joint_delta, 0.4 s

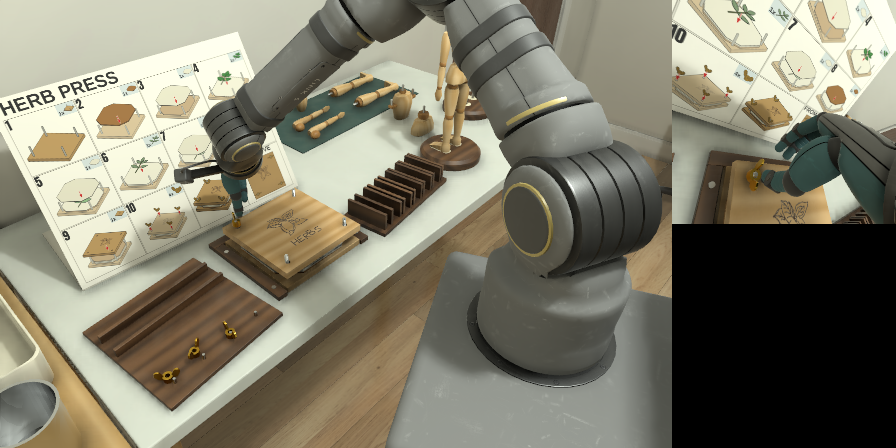R joints 49 49 44 103 85 -50 -70, 527 -173 75, 0 0 -100, 53 -85 0, 27, tips 15 21 104, 18 60 105, 4 61 105. Torso joints 579. Base. Camera 112 434 586, 30 -73 -61, -93 -36 -2

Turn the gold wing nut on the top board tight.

R455547492444498478499504t498496500i500500500m500500500
